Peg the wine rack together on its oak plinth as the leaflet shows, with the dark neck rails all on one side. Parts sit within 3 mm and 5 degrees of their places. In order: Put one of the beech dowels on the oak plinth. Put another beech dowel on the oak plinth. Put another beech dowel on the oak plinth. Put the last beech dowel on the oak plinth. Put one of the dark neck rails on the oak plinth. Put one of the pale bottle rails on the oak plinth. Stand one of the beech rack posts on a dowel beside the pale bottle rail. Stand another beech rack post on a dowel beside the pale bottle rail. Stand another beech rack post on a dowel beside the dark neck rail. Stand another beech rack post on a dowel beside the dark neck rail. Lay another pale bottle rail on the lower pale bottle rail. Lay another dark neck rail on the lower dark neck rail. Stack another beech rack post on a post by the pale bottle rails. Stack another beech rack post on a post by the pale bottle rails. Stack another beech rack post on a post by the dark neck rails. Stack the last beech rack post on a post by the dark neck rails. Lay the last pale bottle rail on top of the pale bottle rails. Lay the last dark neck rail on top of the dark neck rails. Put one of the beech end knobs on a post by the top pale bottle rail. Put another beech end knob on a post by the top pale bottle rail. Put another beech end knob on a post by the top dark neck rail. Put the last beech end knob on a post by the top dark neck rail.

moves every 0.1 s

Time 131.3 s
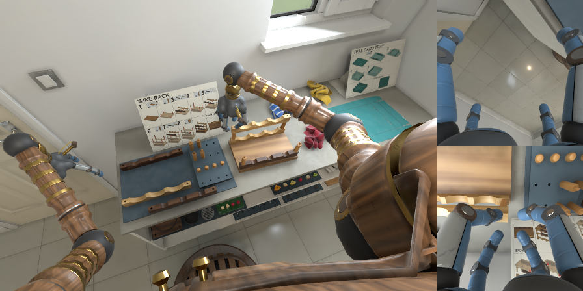C556 R512687408502600500412502548044t500468678i532500679m500532679r468500679e596623348 L340704341500600500595500530195t500610679i610500679m500390679r390500679e408663267 E482556

R451512486500499501500
R451512486
R452513486
R452514485500499501500e462504508
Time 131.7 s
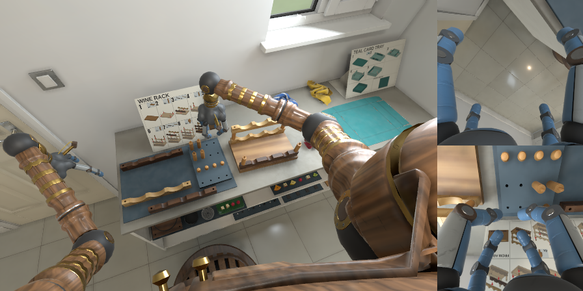C556 R490693402501600500412501547044t500468678i532500679m500532679r468500679e581627351 L340704341500600500595500530195t500610679i610500679m500390679r390500679e409663267 E482556

R452514486e461501509
R453513487501499500500
R453513486
R452513486501499501500
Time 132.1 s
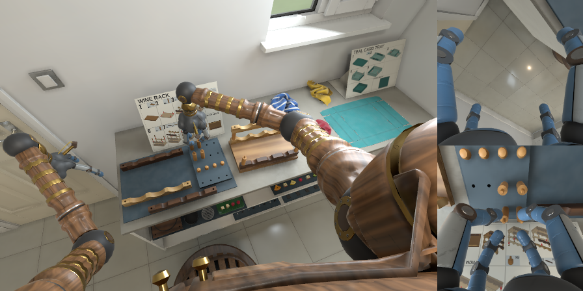C556 R469699396502600499411502546044t500468678i532500679m500532679r468500679e563627354 L340704341500600500595500530195t500610679i610500679m500390679r390500679e409663267 E482556

R452514486e458499502
R453514486501499501500
R453513487
R453513486
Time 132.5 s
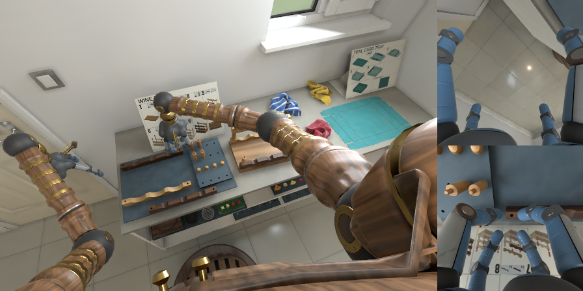C556 R449705391502600500411502545044t500468678i532500679m500532679r468500679e543627354 L340704341500600500595500530195t500610679i610500679m500390679r390500679e409663267 E482556

R452513486501499502500
R453513487e452493493
R454513488e450490491
R456512488e450491488
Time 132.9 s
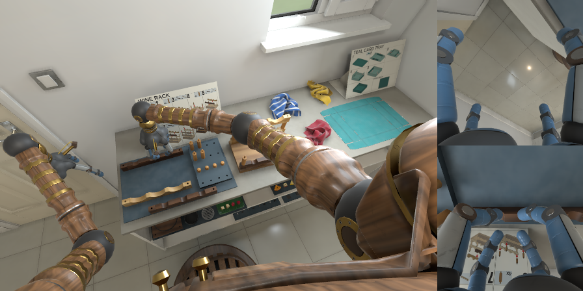C556 R425713385502600500410502544044t500468678i532500679m500532679r468500679e522625351 L340704341500600500595500530195t500610679i610500679m500390679r390500679e409663267 E482556

R466510489
R477506493501499501500
R490501497
hold
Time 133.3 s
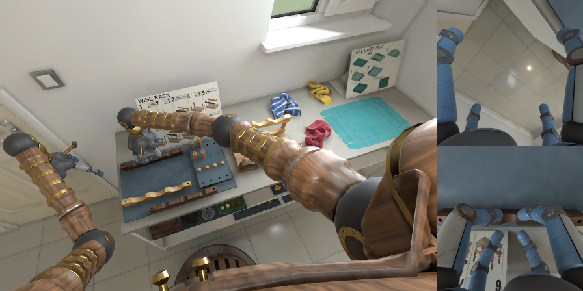C556 R414716381502600500410502543044t500468678i532500679m500532679r468500679e509622347 L341704341500600500595500530195t500610679i610500679m500390679r390500679e410663267 E482556

R502499500
R501499500500500501500
hold
hold
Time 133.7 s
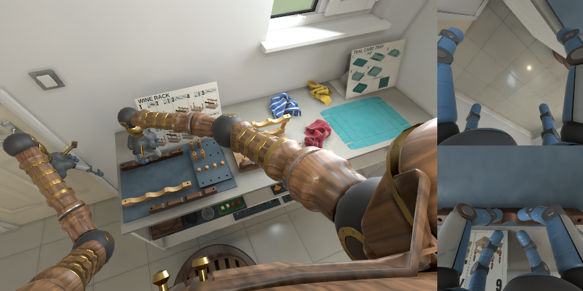C556 R413716382501600500410501544044t500468678i532500679m500532679r468500679e509622347 L340704341500600500595500530195t500610679i610500679m500390679r390500679e409663267 E482556

L501499499
R503499499
R504499499
hold
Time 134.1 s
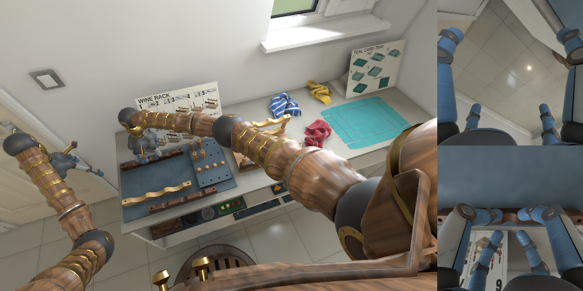C556 R414716382501600500410500543044t500468678i532500679m500532679r468500679e510623347 L341704341500600500595500530195t500610679i610500679m500390679r390500679e409663267 E482556

hold
hold
hold
R502508500
R502516501
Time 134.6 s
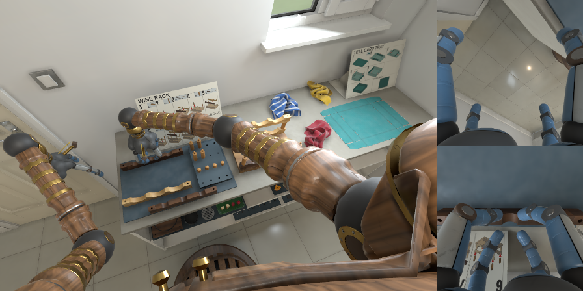C556 R414718382501600500410500544044t500468678i532500679m500532679r468500679e509623346 L341704341500600500595500530195t500610679i610500679m500390679r390500679e409663267 E482556

R501519500
R501517499t500502501i496500500m500497500r503500500
R502511498t500504501i494500500m500494500r506500500
R501504498t500505500i494500500
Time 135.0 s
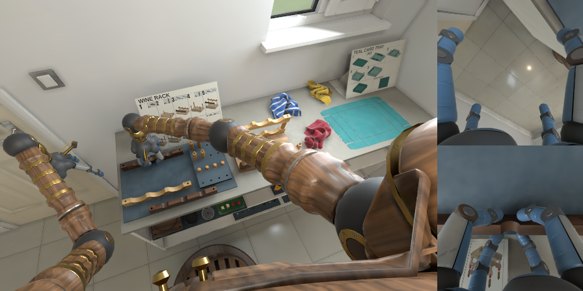C556 R414725382501600500410501544040t500470679i529500679m500530679r470500679e507625343 L341704341500600500595500530195t500610679i610500679m500390679r390500679e410663267 E482556

R502500499t500501499i498500499m500498499r502500499
Rt500504498i494500497m500494497r506500497
Rt500507497i490501495m500490495r510500495
R501497499i489501495m501490495r510500495
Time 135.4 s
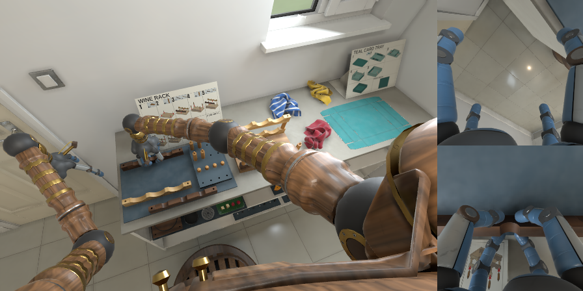C556 R414726382501600500410501544033t500473678i526499678m499526678r474501678e506625343 L341704341500600500595500530195t500610679i610500679m500390679r390500679e409663267 E482556

R501489499t500506497i491502496m502492496r509498496
R502478499r508497497
R506465499m503493497r507496497e513491513
R513456499m503492497r508496497e521490518
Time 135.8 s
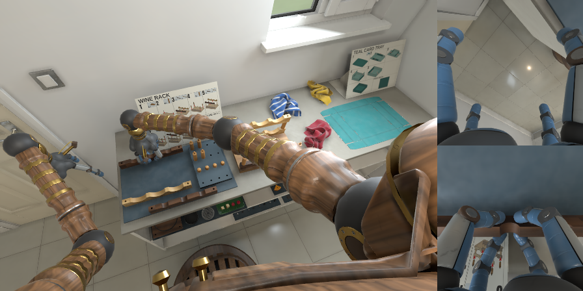C556 R415717382500600501410500544031t500474678i525498678m498525677r475502678e511623347 L341704341500600500595500530195t500610679i610500679m500390679r390500679e410663267 E482556

R523456500t500507497i490503495m503491496r509495495e529494517
R533462500499501500500t500508496i489504494m504489495r511495494e536498515
R542471500i488504494e542502512
R548478499r511495495e544506509
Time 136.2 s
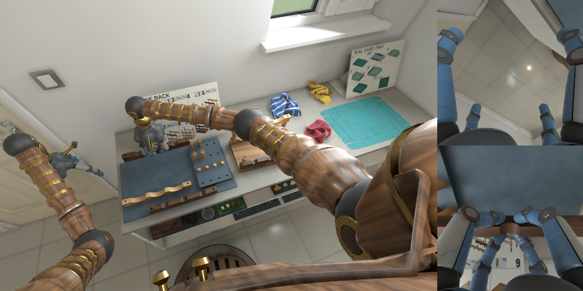C556 R425702382499600501410499544030t500474678i524498677m498524677r476502677e529624354 L341704341500600500595500530195t500610679i610500679m500390679r390500679e409663267 E482556

R551485499e545508505
R552490499499501499500e545508501
R552494499e544508498
R553496500i489505495m505490495r511493495e544508496
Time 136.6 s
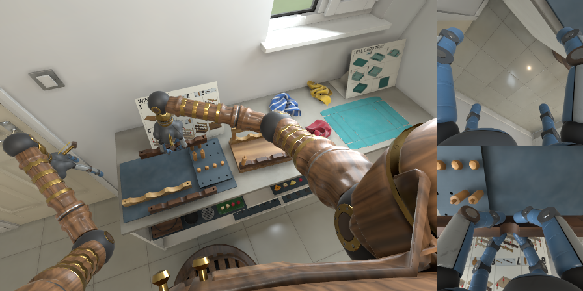C556 R450696382499600501411499545030t500474678i524498677m498524677r475502677e552628354 L340704341500600500595500530195t500610679i610500679m500390679r390500679e409663267 E482556

R553496500499501499500e543508493
R553496499e543506491
R553496499e542504490
R553497499499501499500e541504488
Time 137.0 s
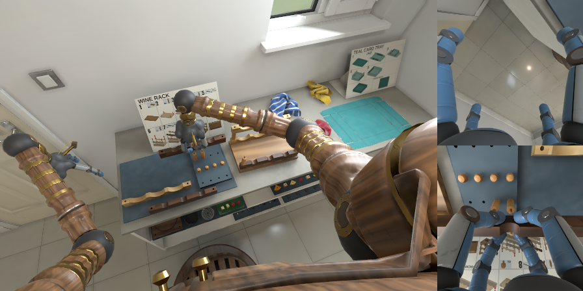C556 R473694382499600501411499546030t500474678i524498678m498524677r475501678e573632350 L340704341500600500595500530195t500610679i610500679m500390679r390500679e409663267 E482556

R553497499i489506494m506490495r511492494e541503487
R553496499e540501486
R553496499499501499500e539499484
R552496499e538498483
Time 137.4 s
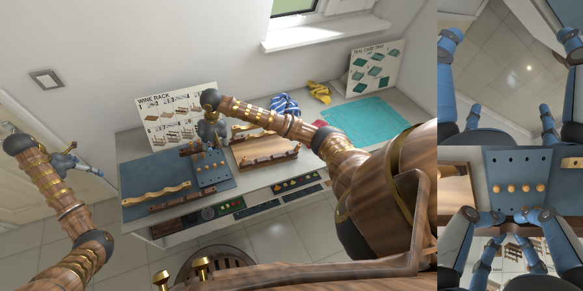C556 R493693382499600501412499547030t500474678i524499677m498524677r475501677e592633342 L340704341500600500595500530195t500610679i610500679m500390679r390500679e409663267 E482556

R552496500e537497482
R552496500499501499500e536496481
R552496499i489507495m507490495r511491495e536495479
R552496499e535494478
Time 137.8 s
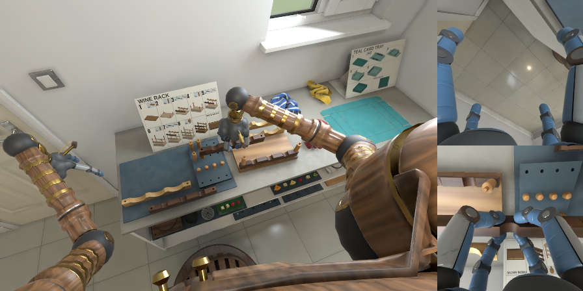C556 R516691382499600501412499548030t500474678i524499677m498524677r475501677e610632332 L340704341500600500595500530195t500610679i610500679m500390679r390500679e408663268 E482556

R552496499499501499500e533492478
R552496499e531491477
R551496499e530491476
R550496499500501500500e528490476
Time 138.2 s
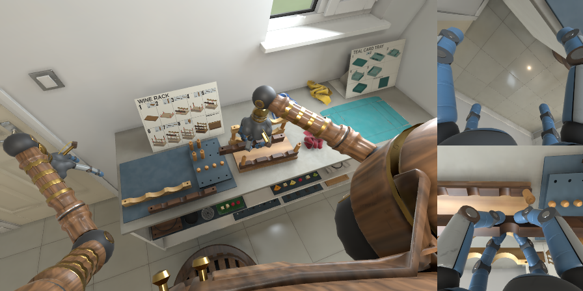C556 R542690382500600500413500549030t500474678i524499678m498524677r475501678e625629320 L340704341500600500595500530195t500610679i610500679m500390679r390500679e408663268 E482556

R550495499i488508494m508490495
R547495499
R537496499
R525497499
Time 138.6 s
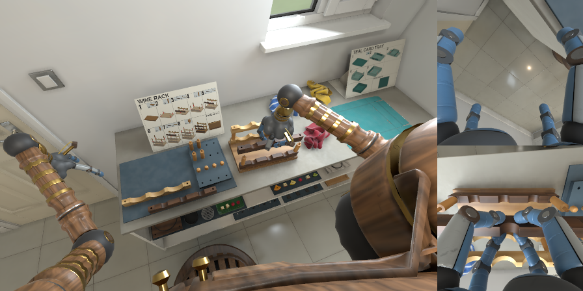C556 R562689382499600500413499550030t500474678i524499678m499524677r475501678e636625308 L340704341500600500595500530195t500610679i610500679m500390679r390500679e408663268 E482556

R512498499
Rt499508496m509490495
hold
hold
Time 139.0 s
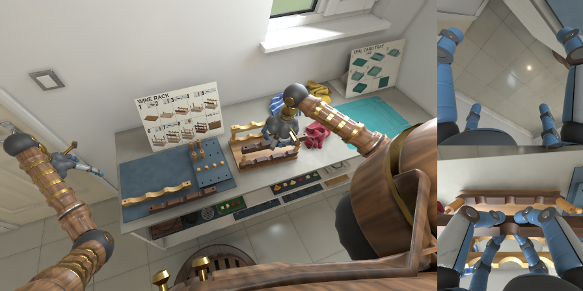C556 R565688382499600500413499550030t500474678i524499678m499524677r475501678e637624307 L340704341500600500595500530195t500610679i610500679m500390679r390500679e408663268 E482556

R500499498500500499500
hold
R499499498
R499501497
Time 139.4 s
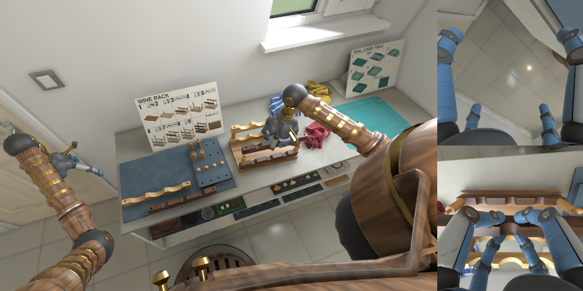C556 R565689382500600500413500550030t500474678i524499678m499524677r475501678e637624307 L340704341500600500595500530195t500610679i610500679m500390679r390500679e408663268 E482556

R499503496
R500504496
R500504497501500499500
R499503497
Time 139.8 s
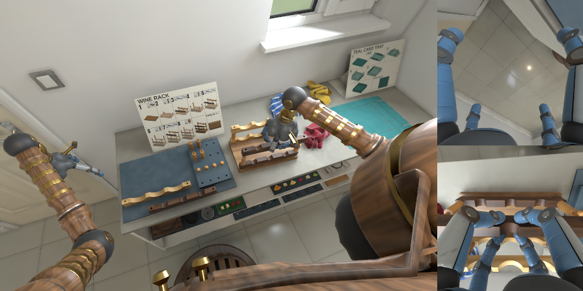C556 R565691381501600500413501550030t500474678i524499678m499524677r475501678e637625306 L340704341500600500595500530195t500610679i610500679m500390679r390500679e408663268 E482556

R499503496
R499504497
R499504498
R500503499
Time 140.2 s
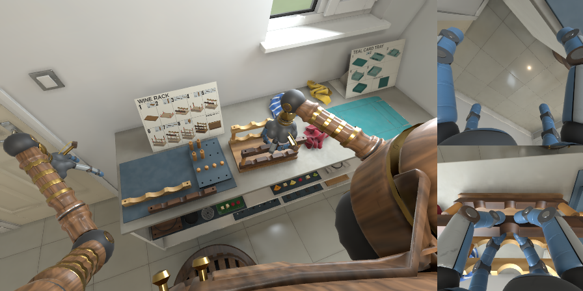C556 R565693380501600501413501549030t500474678i524499678m499524677r475501678e637626305 L340704341500600500595500530195t500610679i610500679m500390679r390500679e408663268 E482556

R500503499
R500504499
R500504498
R500504498
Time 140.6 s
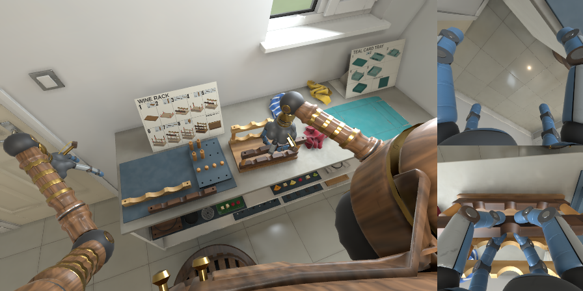C556 R565695381501600501413501550030t500475677i525499678m499525678r476501677e637627305 L340704341500600500595500530195t500610679i610500679m500390679r390500679e408663268 E482556

R500504499
R500506499
R500499499500500500500
hold
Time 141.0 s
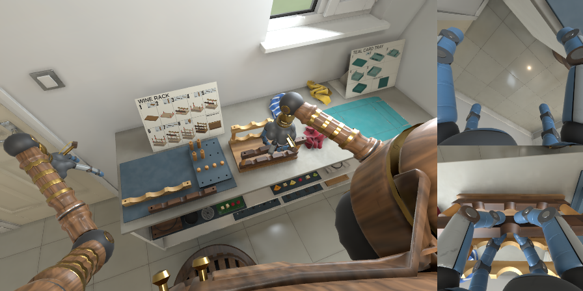C556 R565695381502600501413501550030t500475677i524499678m499525677r475501678e637627305 L340704341500600500595500530195t500610679i610500679m500390679r390500679e408663268 E482556

hold
hold
hold
hold
